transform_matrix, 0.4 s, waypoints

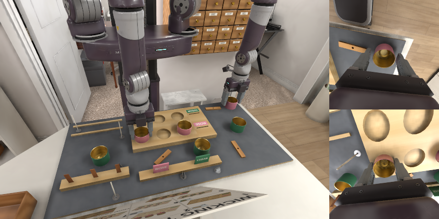R 350 -49 50, 0 0 -100, 0 100 0, 55. L 225 406 41, -1 -1 -100, 0 100 -1, 72. Base. Camera 796 -77 513, -76 20 -62, 24 97 1
right matrix: -1.000 -0.001 0.000 0.350 -0.001 1.000 -0.001 -0.049 0.000 -0.001 -1.000 0.050; gripper: 0.055
left matrix: -1.000 0.000 -0.006 0.225 0.000 1.000 -0.007 0.406 0.006 -0.007 -1.000 0.041; gripper: 0.072
base: 0.000 0.000 0.000

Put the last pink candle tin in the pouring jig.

right matrix: -1.000 0.000 0.003 0.350 0.000 1.000 0.001 -0.049 -0.003 0.001 -1.000 0.049; gripper: 0.045
left matrix: -1.000 0.000 -0.005 0.225 0.000 1.000 -0.006 0.407 0.005 -0.006 -1.000 0.041; gripper: 0.032
